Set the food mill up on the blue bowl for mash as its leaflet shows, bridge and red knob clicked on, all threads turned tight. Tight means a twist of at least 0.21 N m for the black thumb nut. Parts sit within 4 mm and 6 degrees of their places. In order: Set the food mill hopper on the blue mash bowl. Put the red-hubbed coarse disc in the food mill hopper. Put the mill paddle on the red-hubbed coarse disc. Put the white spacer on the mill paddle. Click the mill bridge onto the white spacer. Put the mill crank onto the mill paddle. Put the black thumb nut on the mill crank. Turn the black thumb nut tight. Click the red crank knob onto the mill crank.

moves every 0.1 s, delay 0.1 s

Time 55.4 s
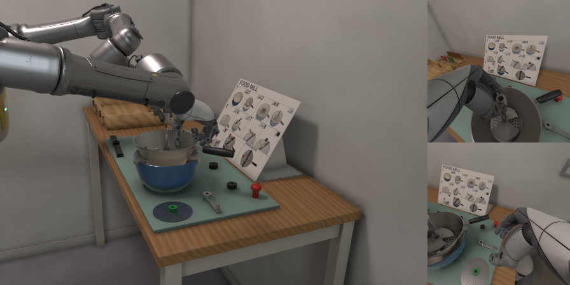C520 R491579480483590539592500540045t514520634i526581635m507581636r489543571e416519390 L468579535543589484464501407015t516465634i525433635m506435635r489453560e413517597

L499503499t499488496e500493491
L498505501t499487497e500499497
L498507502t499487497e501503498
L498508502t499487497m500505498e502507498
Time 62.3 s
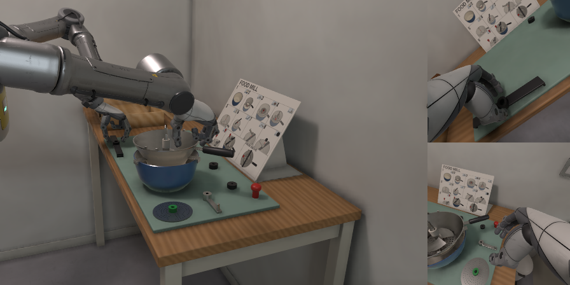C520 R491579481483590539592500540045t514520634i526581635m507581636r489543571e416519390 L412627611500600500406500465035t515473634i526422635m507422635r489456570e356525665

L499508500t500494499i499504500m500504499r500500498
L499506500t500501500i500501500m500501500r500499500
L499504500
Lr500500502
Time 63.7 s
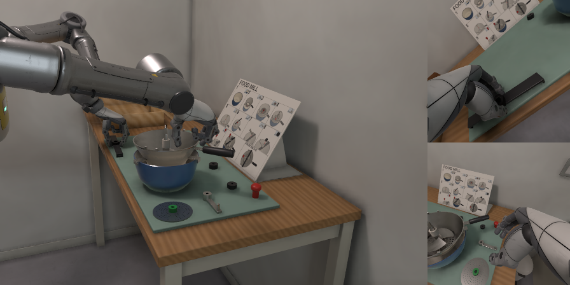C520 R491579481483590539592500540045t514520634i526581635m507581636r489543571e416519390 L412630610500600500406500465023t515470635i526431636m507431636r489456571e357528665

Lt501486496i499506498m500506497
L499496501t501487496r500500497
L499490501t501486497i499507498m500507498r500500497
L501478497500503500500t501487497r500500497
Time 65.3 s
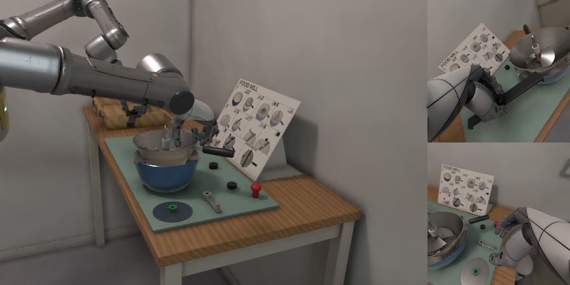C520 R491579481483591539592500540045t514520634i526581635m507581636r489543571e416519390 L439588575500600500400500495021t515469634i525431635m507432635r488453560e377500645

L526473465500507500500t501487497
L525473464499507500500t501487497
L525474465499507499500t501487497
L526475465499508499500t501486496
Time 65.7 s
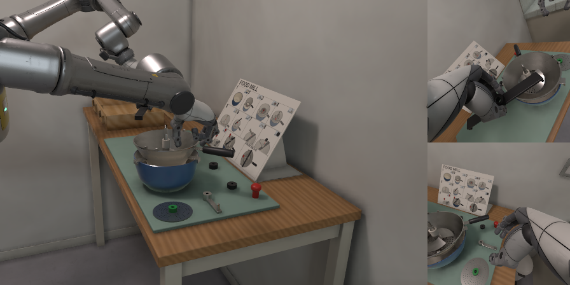C520 R491579480483590539592500540045t514520634i526581635m507581636r489543571e416519390 L451577558499600500400499506021t515469634i525431635m507432635r488453560e386496634

L526476464499508499500t501486496m500506498
L526485463499508499500t501486496
L526498462500510499500t501487496e524512471
L522512469500511499500t501487496e523519477
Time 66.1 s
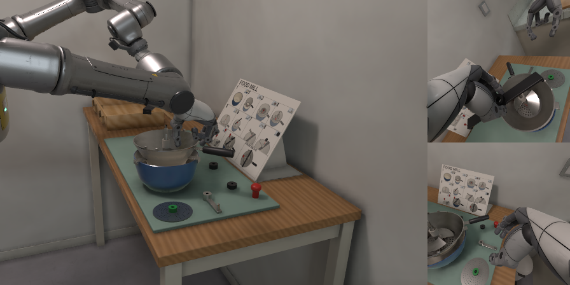C520 R491579481483591539592500540045t514520634i526581635m507581636r489543571e416519390 L463569542499600500402499519021t515468634i525431635m507432635r488453560e395496622

L513525482499510499500t501487497e517524489
L505529494499507499500t501487497
L500524500499504499500t501487497
L498515502499502499500t501487496
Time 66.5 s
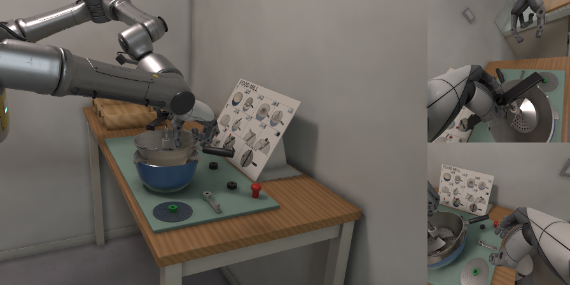C520 R491579481483590539592500540045t514520634i526581635m507581636r489543571e416519390 L469579535499600501405499531021t515468634i525431635m507432635r488453560e402504615

Lt501487496
L498501500t501487496
Lt501487497
Lt501487497
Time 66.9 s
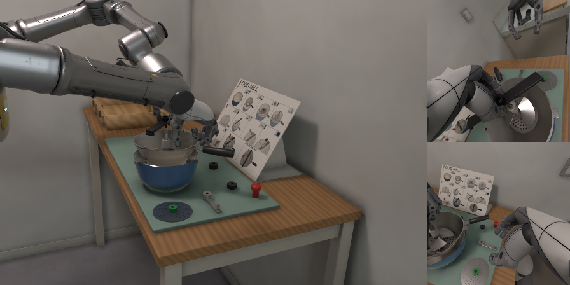C520 R491579480483590539592500540045t514520634i526581635m507581636r489543571e416519390 L469582534500600500405500532021t515468634i525431635m507432635r488453560e403506616

Lt501487497
Lt501486496
L498499502t501486496
Lt501487496
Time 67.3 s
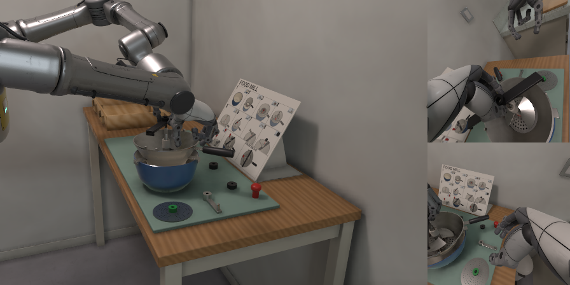C520 R491579481483590539592500540045t514520634i526581635m507581636r489543571e416519390 L469582535500600500405500532021t515468634i525431635m507432635r488453560e403506616

L498499501t501487496
Lt501487496
Lt501487496
L498499500500501500500t501487497
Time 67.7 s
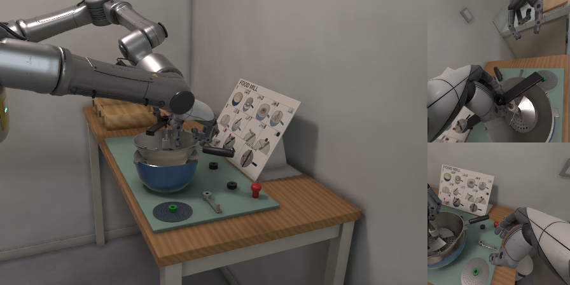C520 R491579481483590539592500540045t514520634i526581635m507581636r489543571e416519390 L469582535500600500405500532021t515468634i525431635m507432635r488453560e403506616

L499499499500502499500t501487497
L500500499500503499500t501487497
Lt501486496
L498501500t501486496
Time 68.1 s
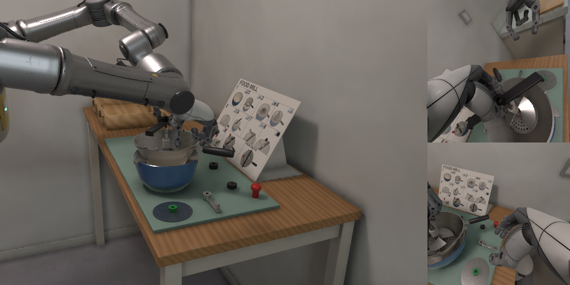C520 R491579481483590539592500540045t514520634i526581635m507581636r489543571e416519390 L469582534501600500406500535021t515468634i525431635m507432635r488453560e403507616

L498502500t501487496
L498504500t501487496
L499506501t500487496
L499509501t500487496
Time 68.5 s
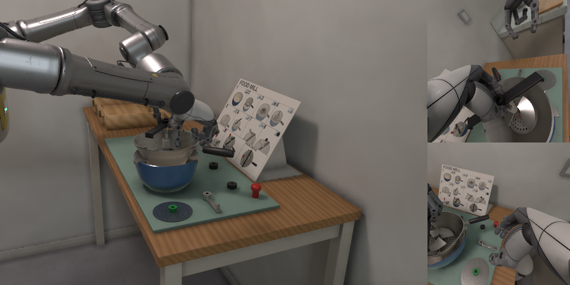C520 R491579481483590539592500540045t514520634i526581635m507581636r489543571e416519390 L469584534501600500406501535021t515468634i525431635m507432635r488453560e403508616

L498511501t500487497
L498512501t500487497
L498513500t500487497
L499513500t500486496
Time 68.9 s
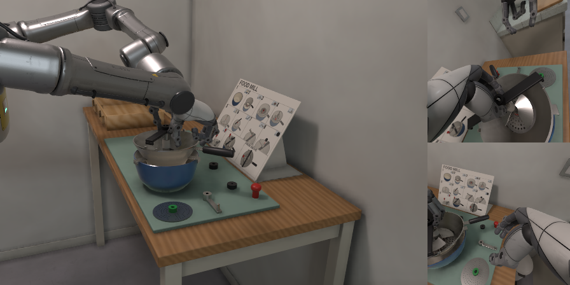C520 R491579481483590539592500540045t514520634i526581635m507581636r489543571e416519390 L469590534500600500406500535021t515469634i525431635m507432635r488453560e404511616

L499511501t500486496
L499508501t500486496
L498505501t500487496
L498502501t500487496
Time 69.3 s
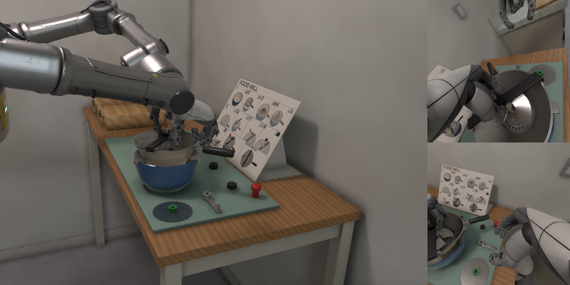C520 R491579481483590539592500540045t514520634i526581635m507581636r489543571e416519390 L470594534501600500406501535021t515468634i525431635m507432635r488453560e406513615

Lt500487496
Lt500487496
Lt500487496
Lt500487496
Lt500487497
Lt500487497m499506498
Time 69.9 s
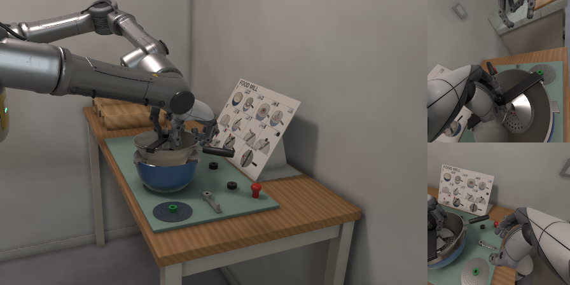C520 R491579481483590539592500540045t514520634i526581635m507581636r489543571e416519390 L470595535501600500406501535021t515468634i525431635m507432635r488453560e406514616

L499499500t500487497
Lt500486496i500507498
L498499500t500486496
Lt500486496
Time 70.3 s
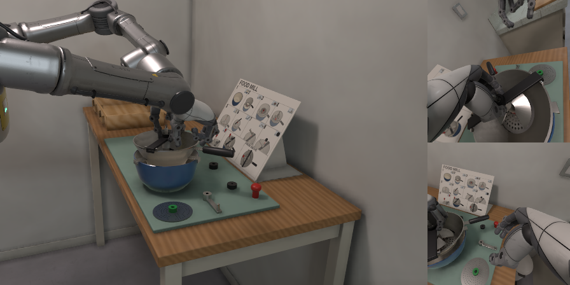C520 R491579481483590539592500540045t514520634i526581635m507581636r489543571e416519390 L470595534501600500406501535021t515469634i526431635m506432635r488453560e406514615

Lt500486496
Lt500486496
L499501500t502476492i498512497m500511496r500501501
L499503500t504462483i497519493m499518491
L498505501t505458480i496521492m499519490
L498507501t505458480i496521492m499520491
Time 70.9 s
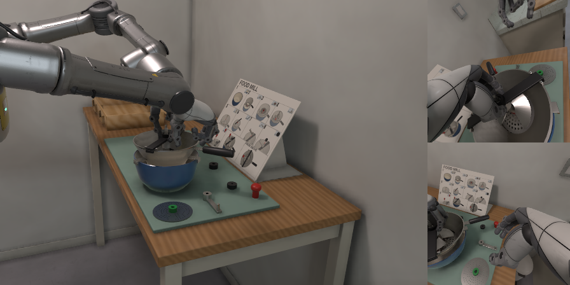C520 R490579481483590539592500540045t514520634i526581635m507581636r489543571e416519390 L470595534501600500406501535019t516468634i527432635m506433635r488454561e406514615

L498508500t505458479r500499499
Lt505458479i496522491
L499506501t505458480
L499502500t505459480
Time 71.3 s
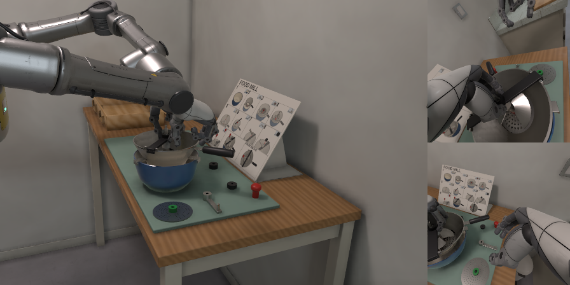C520 R490579481483590539592500540045t514520634i526581635m507581636r489543571e416519390 L470596534501600500406501535019t516467633i526432635m505433635r488453561e406515615

L499499500t504458480
L498497500t504458480
L498496500t504458479
Lt504458479
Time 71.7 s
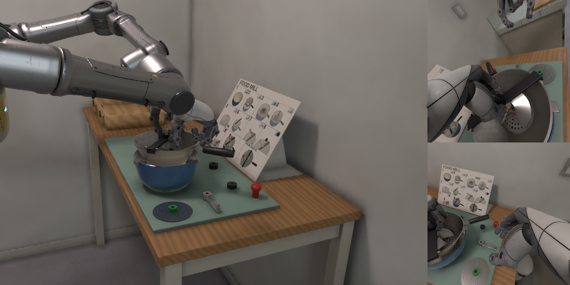C520 R491579481483590539592500540045t514520634i526581635m507581636r489543571e416519390 L470595534501600500407501536019t516467634i524432635m505433635r488453560e406514615

L498497501t504458479
Lt504459480
Lt504459480
Lt503459480
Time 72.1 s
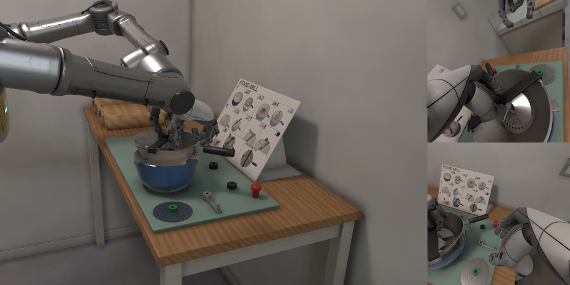C520 R491579481483590539592500540045t514520634i526581635m507581636r489543571e416519390 L470595534501600500407501536019t516467634i524432635m505433635r488453560e406514615

Lt503459480
Lt501478493i499511497m501510496
L498499500t500499500i500500501m500501500
Lt500501500i500499500m500499500
hold
Lt500500499i500500499m500499499
Li500499499
Lt499504500i500495500m499495500r500500501
Lt499507500i500492500m500493500r500502505
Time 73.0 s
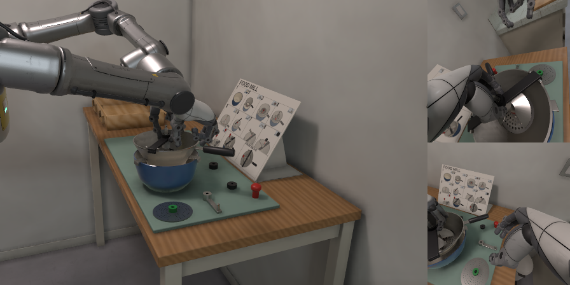C520 R491579481483590539592500540045t514520634i526581635m507581636r489543571e416519390 L470595534501600500406501535024t515470634i524430636m505431635r488453560e406514615

Lt499505500i501494500m501494500r500501505
Lt500502500i501499500r500501506
R499500501500502500500 L499496501t500501500i501499500m501497500r501501505
R498501502499506499500 L499489501t499504500i500496500m501495500r501502505
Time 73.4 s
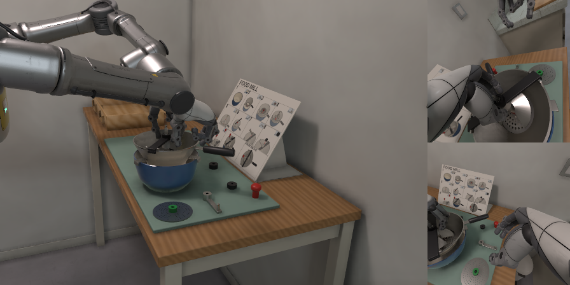C520 R491579481483590539592500540045t514520634i526581635m507581636r489543571e416519390 L469595534501600500406501535036t514476634i525423635m506424635r488454566e406514615

R498503504497511499500 L498481501
R498504505496515499500 L498475501r500501502
R499505505496518499500 L497475502498497500500
R499506505496519499500 L497479506495491501500
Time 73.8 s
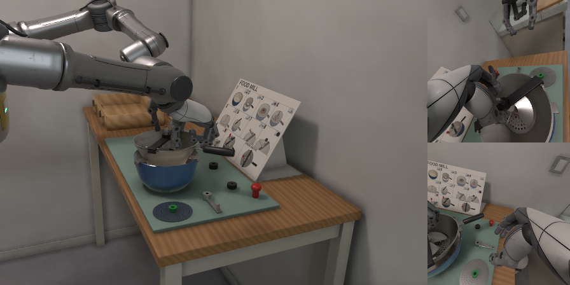C520 R491581482489592538597501525045t514520634i526581635m507581636r489543571e416518390 L470588534501600500406501535044t514480634i525419635m507419635r489456571e404511616

R500506506496518499500 L494484512493487502500
R500505506496518500500 L490487520492486503500e488491517
R500505507496519500500 L485490529492486502500
R499505507495519500500 L481493538492485501500
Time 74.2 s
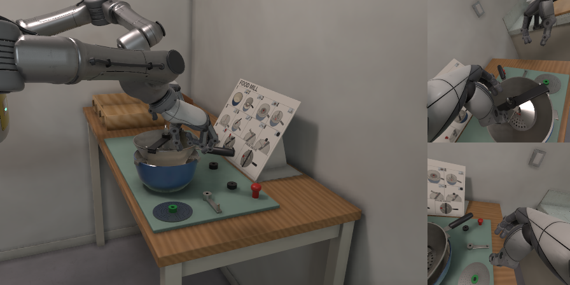C520 R492584483500593536600501498045t514520634i526581635m507581636r489543571e421519393 L467581539499600490402501519045t514480634i525419635m507419635r489457571e400506621

R499505507495519500500e525508516 L478496543492486501500
R499506506495518501500 L477497545493487501500
R499506506496518501500 L478498544493487501500
R500507506496519501500 L478500541493486500500
